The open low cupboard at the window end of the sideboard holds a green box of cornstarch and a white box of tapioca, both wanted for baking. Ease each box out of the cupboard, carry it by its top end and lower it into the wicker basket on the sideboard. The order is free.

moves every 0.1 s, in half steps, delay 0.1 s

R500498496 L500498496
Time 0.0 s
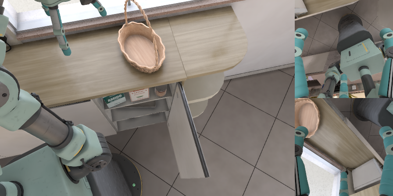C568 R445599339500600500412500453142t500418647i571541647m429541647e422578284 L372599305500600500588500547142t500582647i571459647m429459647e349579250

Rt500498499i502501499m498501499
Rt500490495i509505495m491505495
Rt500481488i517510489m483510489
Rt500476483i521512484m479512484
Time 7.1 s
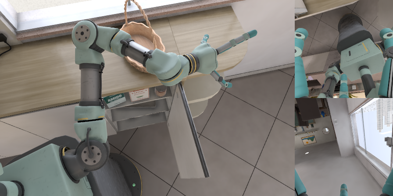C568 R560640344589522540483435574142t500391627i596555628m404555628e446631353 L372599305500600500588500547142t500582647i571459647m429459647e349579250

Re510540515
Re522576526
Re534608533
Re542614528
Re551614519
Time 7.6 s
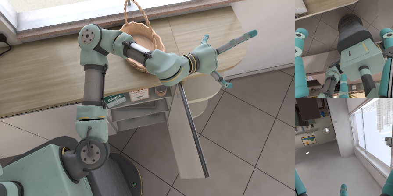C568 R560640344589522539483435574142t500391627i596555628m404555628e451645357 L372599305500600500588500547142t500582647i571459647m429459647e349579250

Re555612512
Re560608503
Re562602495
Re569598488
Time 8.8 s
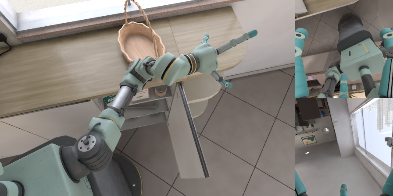C568 R560640344589522539483435574142t500391627i596555628m404555628e482684350 L372599305500600500588500547142t500582647i571459647m429459647e349579250

hold
R497496496497500496500t500505504i495497504m505497504
R499498497494500494500t500512510i488493508m512493508
R500500496488500489500i489494508m511494508
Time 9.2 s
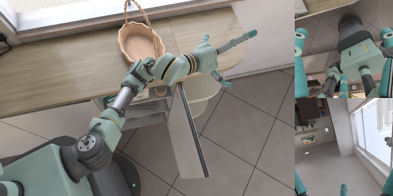C568 R560640344589521539483435574142t500394629i593554631m407554631e482685350 L372599305500600500588500547142t500582647i571459647m429459647e349579250

R500500496484500487500t500513510i490494508m510494508
R497502496478498481500t500512509i490494508m510494508
R496504498474498477500t500502501i497498502m503498502
R497508501469498474500t500507503i488493506m512493506
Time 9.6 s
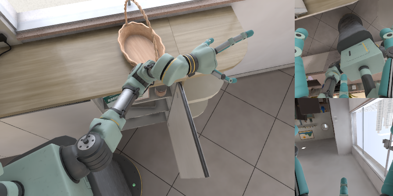C568 R560640344591518538477445580142t500409642i580546641m420546641e484691347 L372599305500600500588500547142t500582647i571459647m429459647e349579250

R496510503466496470500t500503501i496498502m504498502
R496516503465496472500i498499502m502499502
R495522504466494470500t500501501i500500501m500500501
R496530507466492470500t500503501i495497502m505497502
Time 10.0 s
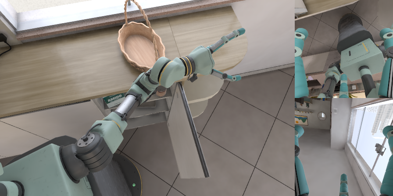C568 R559643345592509537468467589142t500413643i575544643m425544643e487703340 L372599305500600500588500547142t500582647i571459647m429459647e349579250

R494540511468488471500t500516505i478487507m522487507
R491550513468484471500t500503502i496497502m504497502
R488560514473480471500t500496499i507504498m493504498
R484574516474476472500
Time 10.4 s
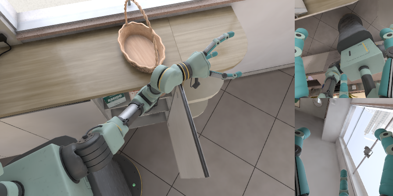C568 R558650348590501543457491590137t500420646i565537648m435537648e489718329 L372599305500600500588500547142t500582647i571459647m429459647e349579250

R479584518480470475500
R472594517482464479500
R465598513487460482500
R458598509488458484500
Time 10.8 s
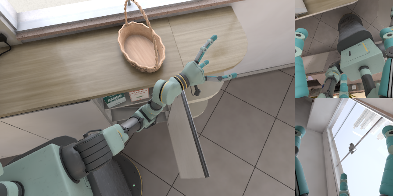C568 R554665352581494559442509581142t500414644i574543645m426543645e486736309 L372599305500600500588500547142t500582647i571459647m429459647e349579250

R451596505489458487500
R444594499489458487500
R436592492488458489500
R428592485486458488500e478532342
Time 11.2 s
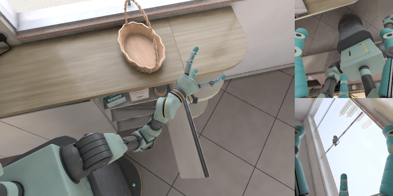C568 R546682354563493577425520563142t500414644i574543645m425543645e482748282 L372599305500600500588500547142t500582647i571459647m429459647e349579250

R423590483485458490500e479518343
R419590478482458490500e482504346
R416590474482458492500e488490347
R415590472479460493500e493478355
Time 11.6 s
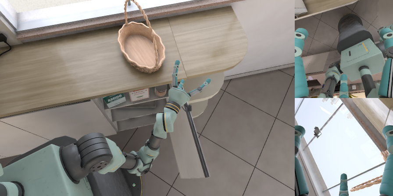C568 R532698352542498591414530541142t500414644i574543645m425543645e479749256 L372599305500600500588500547142t500582647i571459647m429459647e349579250

R416592470476460494500e498468367
R418594471473462494500
R421594470471464495500
R423596469468466496500
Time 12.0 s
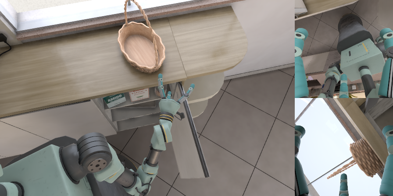C568 R517715348520510597408537515142t500414644i574543645m425543645e478744234 L372599305500600500588500547142t500582647i571459647m429459647e349579251

R426596468466468495500e514458425
R430596470466470495500e513464443
R433594472466472495500e511472460
R435596473464472494500e514476471
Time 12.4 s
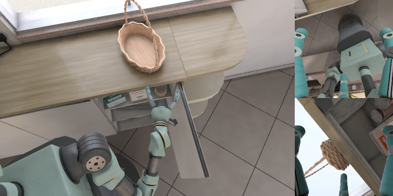C568 R504732343503528596409540491142t500414644i574543645m425543645e480737223 L372599305500600500588500547142t500582647i571459647m429459647e349579251

R437598474464474491500e511484481
R437598477465474490500e508490490
R440594481467476489500e504498500
R450584484471480491500e502504508
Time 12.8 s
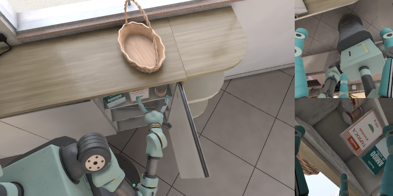C568 R493750339491548587414541469142t500414644i574543645m425543645e480735221 L372599305500600500588500547142t500582647i571459647m429459647e349579251

R459570487475484491500e499508511
R469552490482488492500e499508511
R478534495488492493500
R487518495
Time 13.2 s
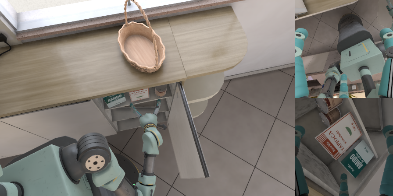C568 R486762337486560579420540455142t500414644i574543645m425543645e480737222 L372599305500600500588500547142t500582647i571459647m429459647e349579251

hold
R497500496
hold
hold
hold
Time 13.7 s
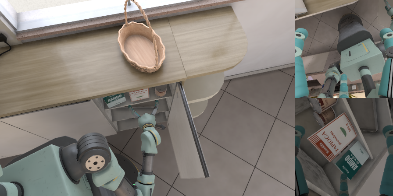C568 R485764336486562577421540454142t500414644i574543645m425543645e480737222 L372599305500600500588500547142t500582647i571459647m429459647e349579251

hold
R499494497
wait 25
R496498507504500502500
R493502517508500502500
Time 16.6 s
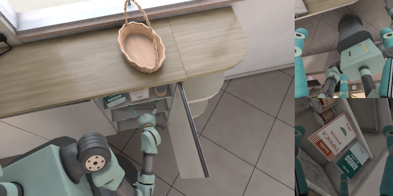C568 R485764336486562578421540454142t500414644i574543645m425543645e480737222 L372599305500600500588500547142t500582647i571459647m429459647e349579251

R487506536514498503500
R484510550519498503500e478530536
R481512567525496505500e480534548
R478512577527494506500e485532556
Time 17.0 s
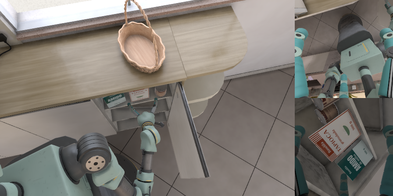C568 R482765343484555582420542457142t500414644i574543645m425543645e477741228 L372599305500600500588500547142t500582647i571459647m429459647e349579251

R479510580527492506500e495528559
R479506575522492505500e498524561
R481504567518496505500
R483500559512498502500
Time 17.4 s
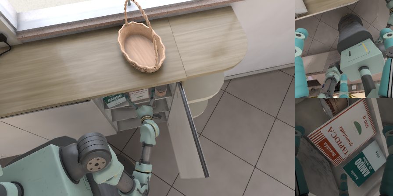C568 R479767357478542588421545459142t500414644i574543645m425543645e476746238 L372599305500600500588500547142t500582647i571459647m429459647e349579251

R486500550
R490498538
R495496522
hold
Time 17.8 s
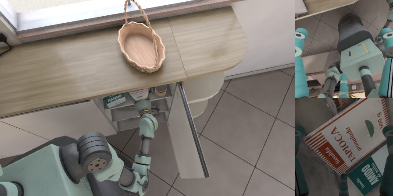C568 R477767366478538590420546461142t500414644i574543645m425543645e475748245 L372599305500600500588500547142t500582647i571459647m429459647e349579251

hold
L498498495
hold
hold
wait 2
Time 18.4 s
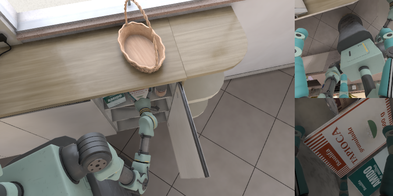C568 R477767367478538590420546461142t500414644i574543645m425543645e475748245 L372599305500600500588500547142t500582647i571459647m429459647e349579250

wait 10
Rt500504502i497498502m503498502
Rt500517502i489494502m511494502
Ri488493502m512493502
Rt500511500i490494500m510494500
R497498496t500496501i491495500m499500501
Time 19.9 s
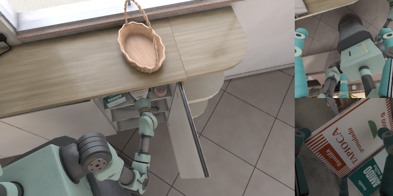C568 R477767367478538590420546461135t500425645i563537647m433540646e475748245 L372599305500600500588500547142t500582647i571459647m429459647e349579251

Ri490495499m498500501
Ri490494500
Rt500502501i499500500m502498501
Rt500509502i495497501m511493503
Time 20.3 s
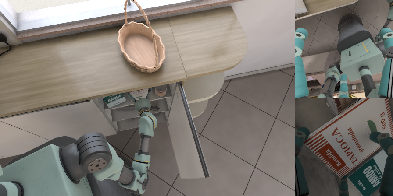C568 R476767367478538590420546461130t500420647i552530647m432540646e475748245 L372599305500600500588500547142t500582647i571459647m429459647e349579251

Rt500515503i488493501m518489504
Rt500517503i483490500m521487504
hold
Ri494496500m519486504
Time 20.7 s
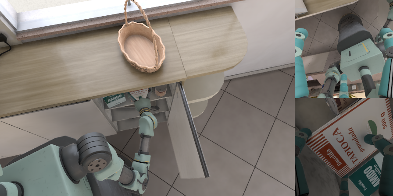C568 R477767367478538590420546461115t500425647i540523647m436539647e475748245 L372599305500600500588500547142t500582647i571459647m429459647e349579251

hold
Rm518484503
hold
hold
